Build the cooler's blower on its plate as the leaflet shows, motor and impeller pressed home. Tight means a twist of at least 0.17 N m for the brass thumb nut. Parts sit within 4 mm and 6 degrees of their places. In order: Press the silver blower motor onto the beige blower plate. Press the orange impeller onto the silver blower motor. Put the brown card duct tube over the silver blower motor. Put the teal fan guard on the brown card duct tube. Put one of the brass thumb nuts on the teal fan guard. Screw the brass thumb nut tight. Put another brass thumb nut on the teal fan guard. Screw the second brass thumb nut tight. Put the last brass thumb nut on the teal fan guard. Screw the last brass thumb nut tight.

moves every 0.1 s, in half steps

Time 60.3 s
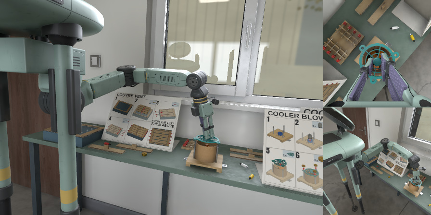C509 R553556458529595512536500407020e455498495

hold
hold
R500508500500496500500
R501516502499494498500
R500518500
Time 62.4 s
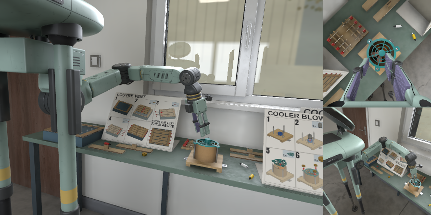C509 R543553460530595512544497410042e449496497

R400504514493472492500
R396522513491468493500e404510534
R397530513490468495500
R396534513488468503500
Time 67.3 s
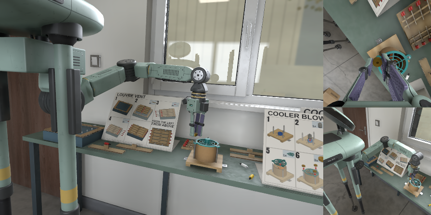C509 R539556456499600500578501562022e457492492

R506522500
R501514502501500497500
R500506500
hold
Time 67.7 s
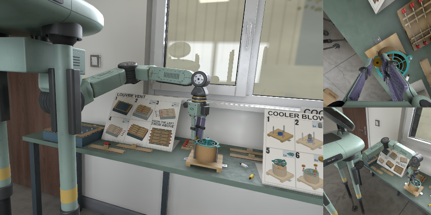C509 R540559456500600500578500563022e457495493

hold
hold
R498504501
R498508501
R498510501
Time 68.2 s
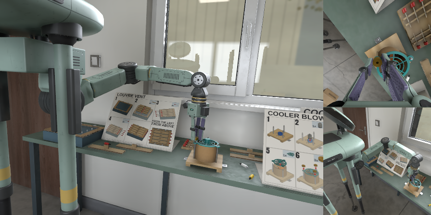C509 R540560456500600500578500563022e457495493

R498510501500504500500
R500506500500524500500
R500502500500550500500
R498500501500580500500
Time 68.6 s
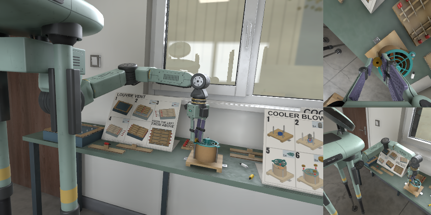C509 R540561456500600500588500547022e457497493

R499500503500604500500
R499500503500614500500
R499500503500614500500
R501500502500616500500
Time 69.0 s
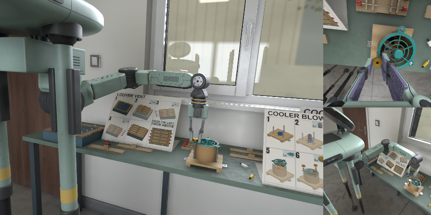C509 R540561456500600499594500466022e458501494

R501500502500614500500
R501500502500614500500
R500500500500616500500e503524503
R500500500500616500500
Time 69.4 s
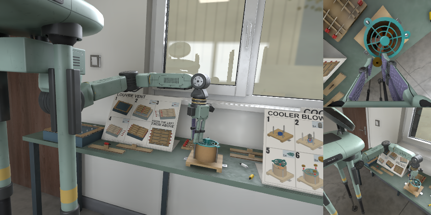C509 R540561456500600500535500406022e458505495

R500500500500614500500
R500502500500616500500
R500502500500614500500
R500502500500616500500
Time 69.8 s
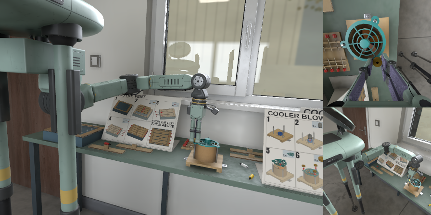C509 R540561456500600500451500413022e459509495

R500502500500616500500
R500502500500616500500
R500502500500618500500
R498502501500614500500
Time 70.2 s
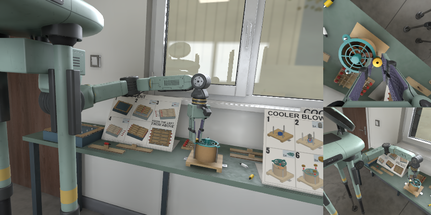C509 R540561456500600500402500481022e460511495

R498502501500616500500
R498502501498616501500e503518501
R498502501498614501500
R498502501500616500500
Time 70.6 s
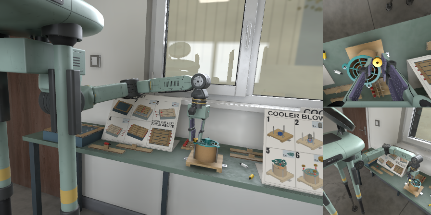C509 R540561456500600500423500563022e460514496

R498502501500614500500
R498502501500618500500
R498502501500612500500
R498502501500592500500
